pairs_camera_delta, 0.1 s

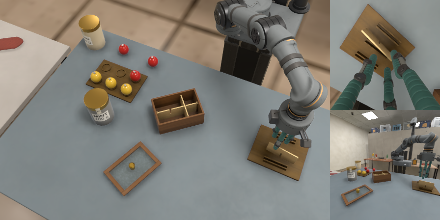R 399 106 1121, 4 51 86, -56 72 -40, 37. Base. Camera 1142, -5 -51 -86

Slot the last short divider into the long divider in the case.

position x=+1 y=+2 z=+1 rotation rx=-0.2 ry=+0.6 rz=+0.2 | base forward=+0 left=+0 turn_left=+0.0
